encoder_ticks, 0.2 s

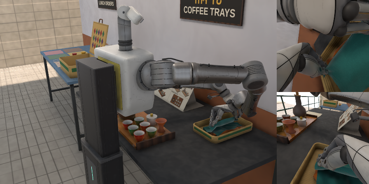R joints 79 47 -121 79 -11 47 97, 536 -127 71, -46 5 -89, 12 99 0, 0, tips 18 45 135, 26 52 135, 6 51 136, -11 51 132. L joints 59 5 -42 42 -108 50 100, 722 -148 70, 40 -5 -91, 12 99 0, 0, tips 17 -44 136, 25 -54 136, 7 -52 136, -11 -51 131. Torso joints 783. Base. Camera -575 -1086 828, 50 79 -36, 83 -55 -4
2947,2581,669,2944,1923,2587,3151,0,18,45,135,26,52,135,6,51,136,-11,51,132,2717,2110,1568,2524,816,2615,3186,0,17,-44,136,25,-54,136,7,-52,136,-11,-51,131,783,0,0,2048

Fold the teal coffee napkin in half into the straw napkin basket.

2945,2583,669,2943,1922,2590,3149,0,20,65,128,23,43,131,6,46,133,-11,51,132,2717,2109,1568,2522,816,2615,3184,0,20,-66,127,22,-42,132,6,-46,133,-11,-52,131,783,0,0,2048
